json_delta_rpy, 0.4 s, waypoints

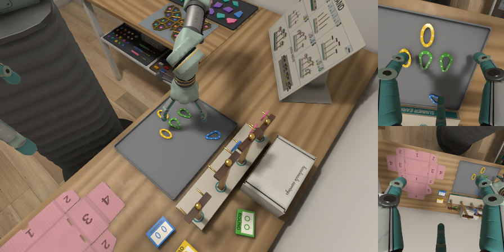R 452 23 436, 0 0 -100, 0 100 0, 142, tips 0 -82 147, 71 41 147, -71 41 147. L 334 382 59, -6 -3 -100, -86 51 4, 138, tips 0 77 147, 66 -38 147, -66 -38 147. Base. Camera 742 191 690, -46 23 -86, 50 87 -3

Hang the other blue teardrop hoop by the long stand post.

{"right": {"position": {"x": 0.4, "y": -0.1, "z": -0.2}, "rotation": {"roll": 0.0, "pitch": 0.1, "yaw": 0.0}}, "left": {"position": {"x": 45.4, "y": 21.8, "z": 1.6}, "rotation": {"roll": 1.3, "pitch": -1.3, "yaw": 16.2}, "grip": 0.74, "thumb": {"thumb_x": 0.0, "thumb_y": -13.5, "thumb_z": -0.1}, "index": {"index_x": -16.8, "index_y": 10.0, "index_z": -0.1}, "middle": {"middle_x": 16.3, "middle_y": 9.7, "middle_z": -0.2}}, "base": {"forward": 0.1, "left": -0.1, "turn_left": 0.0}}
